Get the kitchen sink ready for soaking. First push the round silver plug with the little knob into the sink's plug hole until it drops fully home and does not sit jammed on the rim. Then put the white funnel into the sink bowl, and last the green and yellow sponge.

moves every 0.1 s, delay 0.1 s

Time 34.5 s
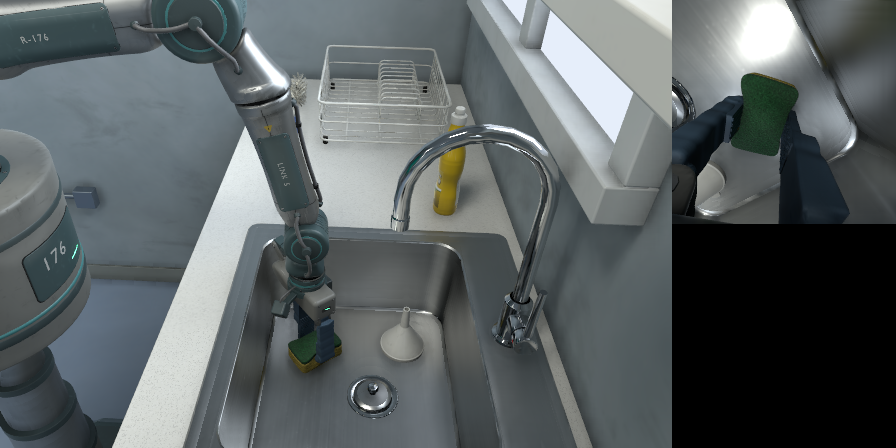C536 R494703427500600500442500582047e460550424

R499499500500499500521
R499497500
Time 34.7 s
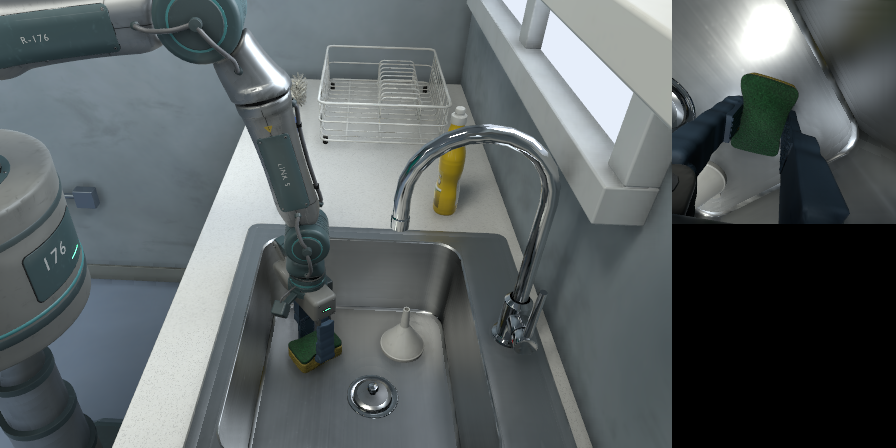C536 R494703427500600500442500582047e460550424

R499490500
R499480501
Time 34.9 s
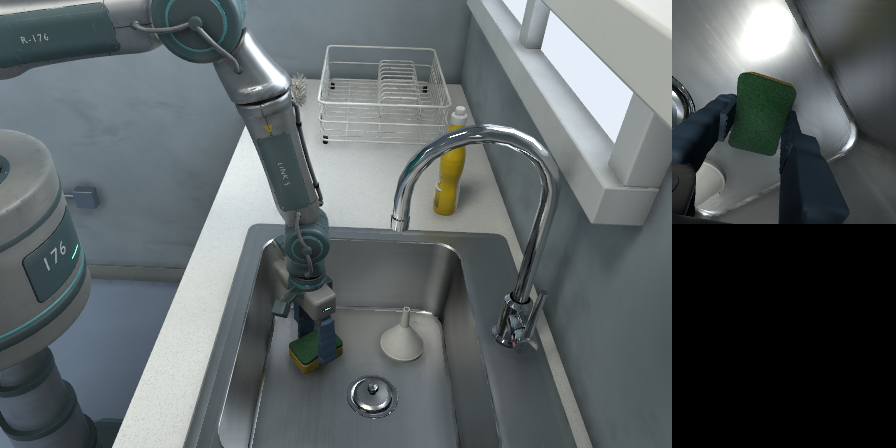C536 R494703427500600500442500581065e460550425

R499466501
R499455502
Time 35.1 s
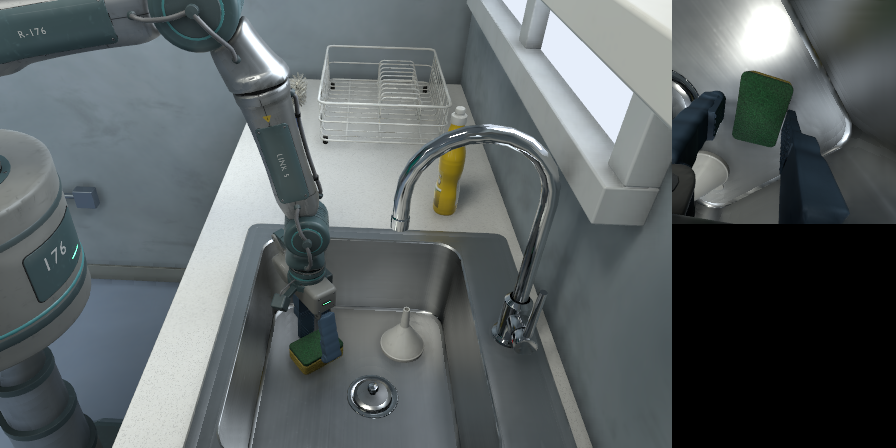C536 R493698427500600500442500581069e459546425

R500448501
R500446500
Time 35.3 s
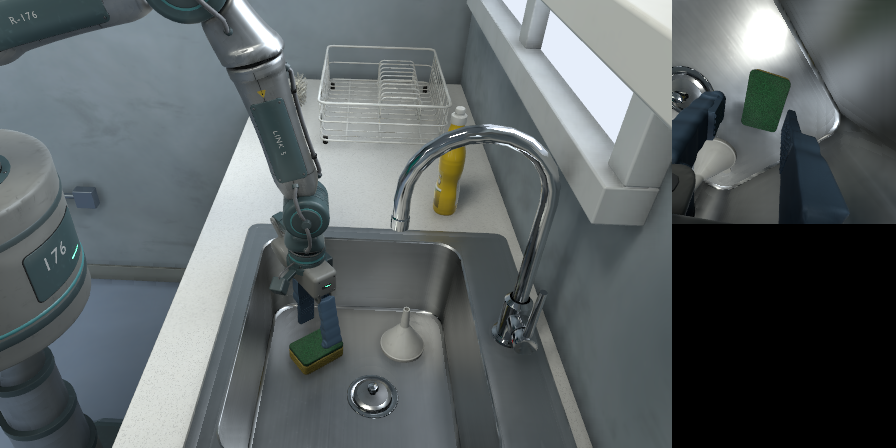C536 R493688427500600500442500581069e457538425

R498446500
R495446500
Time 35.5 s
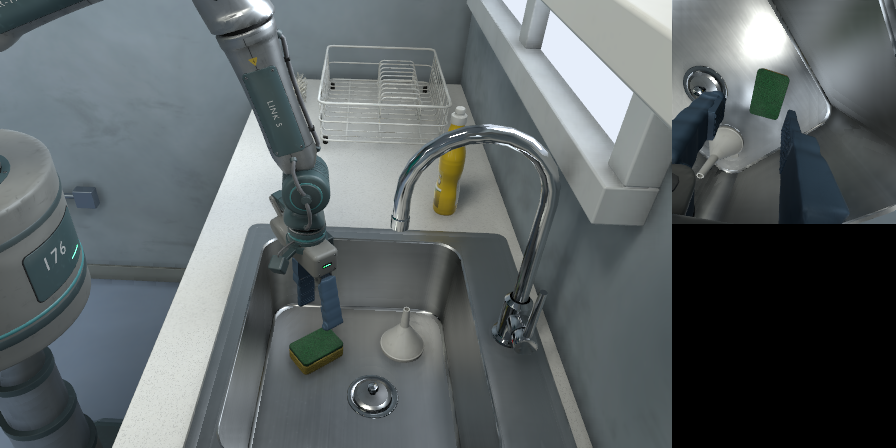C536 R494676427500600500442500581069e454528425

R492448500
R490453499
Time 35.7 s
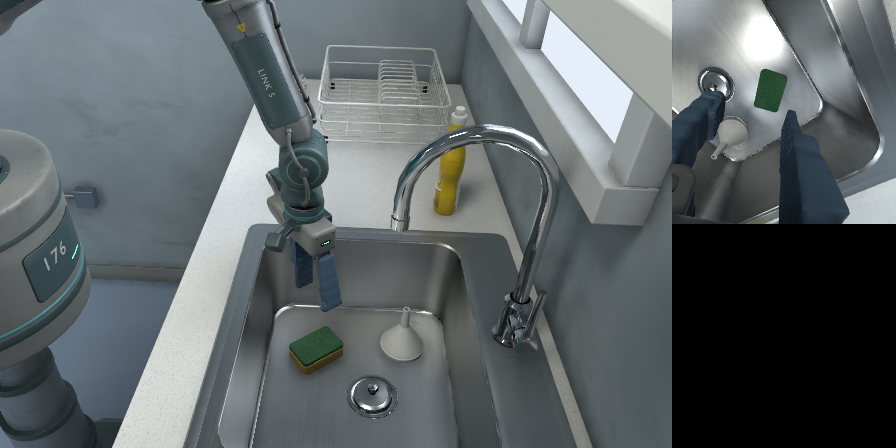C536 R492665427500600500442500581069e449518424

R491463499
R493474499
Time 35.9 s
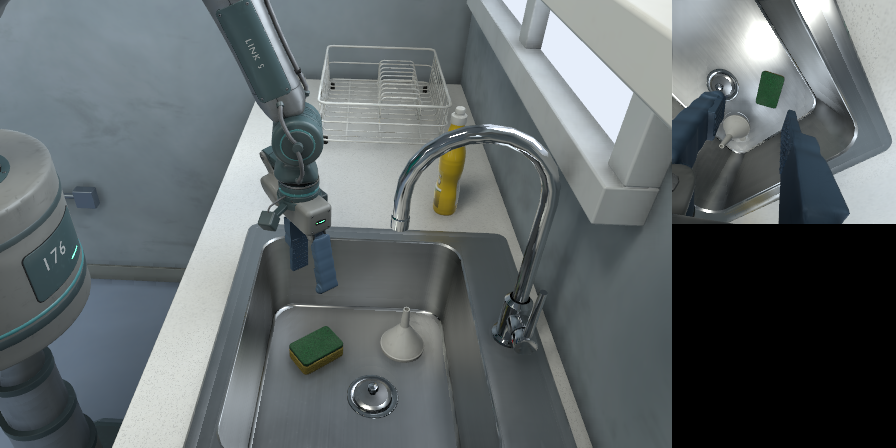C536 R490655427500600500442500581069e444510424

R496486499
hold
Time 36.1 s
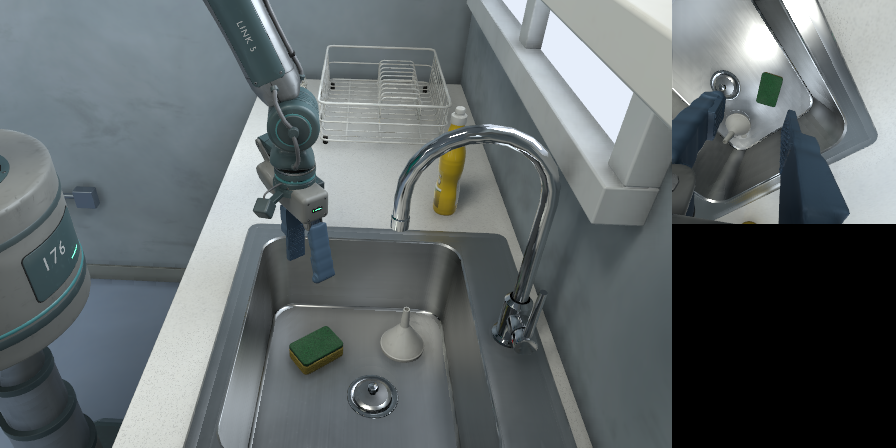C536 R489651427500600500442500581069e441505424

hold
hold
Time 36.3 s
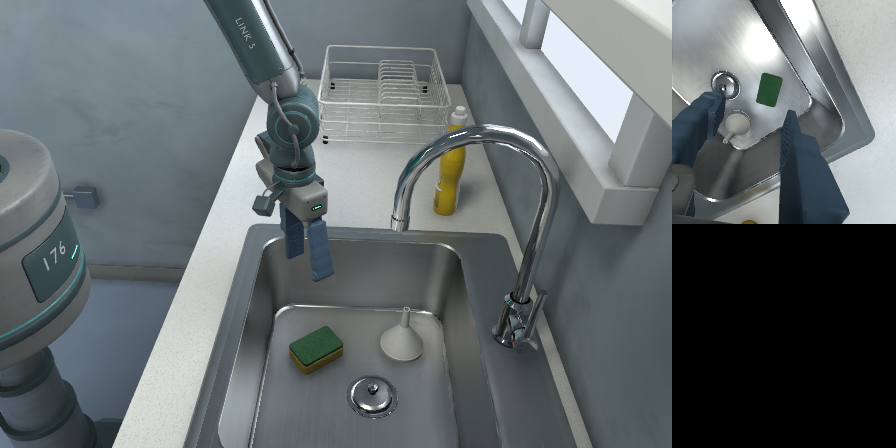C536 R489651427500600500442500581069e440504424

R499499500
hold
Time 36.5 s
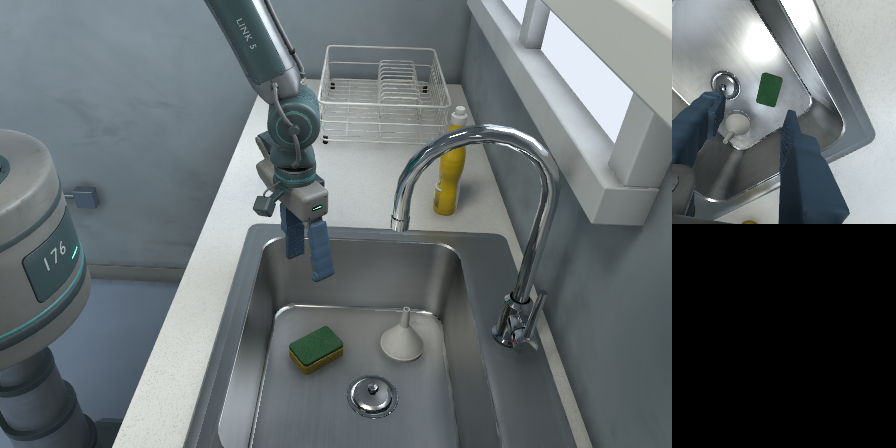C536 R489651427500600500442500581069e441505424

hold
hold
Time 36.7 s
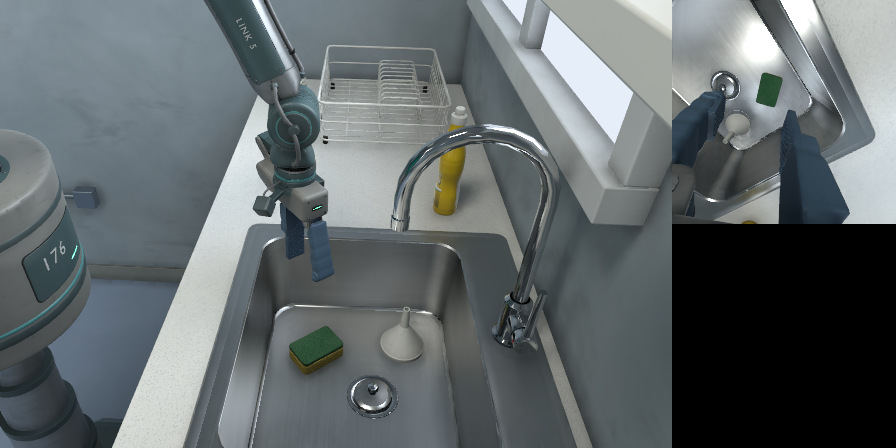C536 R489651427500600500442500581069e441505424

hold
hold
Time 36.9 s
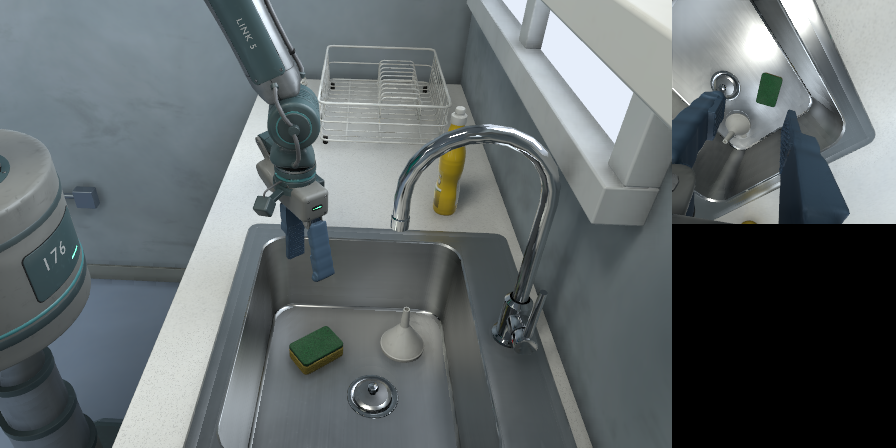C536 R489651427500600500442500581069e441505424

hold
hold
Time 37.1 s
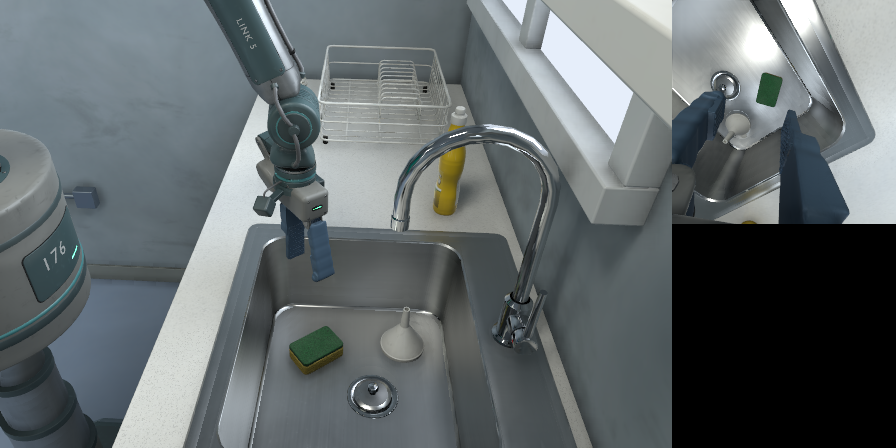C536 R489651427500600500442500581069e441505424

done
